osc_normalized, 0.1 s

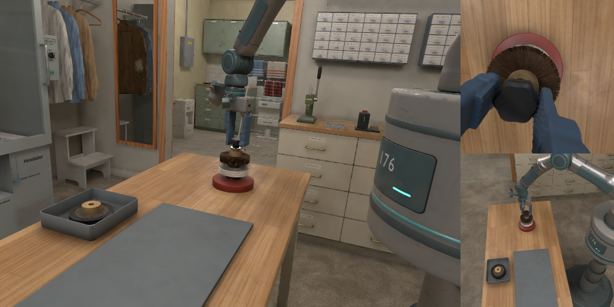R 397 -532 967, 1 0 -100, 75 -67 0, 40. Base. Camera 486 474 1202, -9 -96 -26, -100 7 7

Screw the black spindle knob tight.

[-0.025, -0.011, 0.000, 0.004, 0.008, -0.345, 0.32, 0.000, 0.000, 0.000]
